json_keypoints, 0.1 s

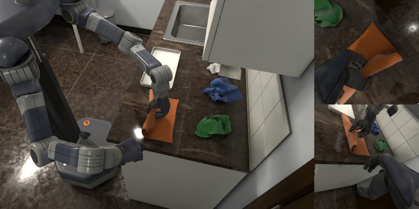R 507 -333 1002, 5 7 -100, 56 82 9, 50, tips 15 14 124, 24 79 125, 6 79 125, -10 40 66, -22 39 60. L 526 -89 956, -59 1 -81, -81 2 59, 21, tips 16 -31 123, 21 -66 125, 4 -69 125, -13 -72 121, -28 -64 109. Base. Camera 658 -655 1761, -11 61 -79, 97 23 3
{"right": {"points": [501.6, -341.4, 1121.9, 487.8, -361.1, 999.3, 527.1, -303.9, 1005.5], "thumb": [14.7, 14.3, 124.1], "index": [23.9, 79.0, 125.4], "middle": [6.0, 79.1, 125.0], "ring": [-9.8, 40.1, 65.8], "little": [-21.6, 39.3, 59.6]}, "left": {"points": [597.4, -90.6, 1053.2, 509.9, -88.6, 968.7, 543.0, -89.4, 944.3], "thumb": [15.9, -31.0, 123.5], "index": [21.2, -65.7, 125.1], "middle": [3.6, -68.6, 125.0], "ring": [-12.6, -72.1, 121.2], "little": [-27.9, -63.9, 109.2]}, "base": [0.0, 0.0, 0.000]}

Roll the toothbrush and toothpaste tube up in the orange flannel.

{"right": {"points": [501.5, -341.4, 1121.9, 487.7, -361.2, 999.2, 527.1, -303.8, 1005.5], "thumb": [14.8, 14.7, 124.1], "index": [23.8, 78.6, 125.4], "middle": [6.0, 78.6, 125.0], "ring": [-9.9, 40.1, 65.8], "little": [-21.4, 39.3, 59.7]}, "left": {"points": [607.5, -91.0, 1048.9, 521.2, -88.5, 964.6, 541.3, -88.9, 948.0], "thumb": [16.1, -41.1, 121.1], "index": [21.0, -58.6, 123.3], "middle": [3.8, -64.1, 123.5], "ring": [-12.6, -71.5, 121.1], "little": [-27.9, -63.8, 109.2]}, "base": [-0.1, 0.0, 0.000]}
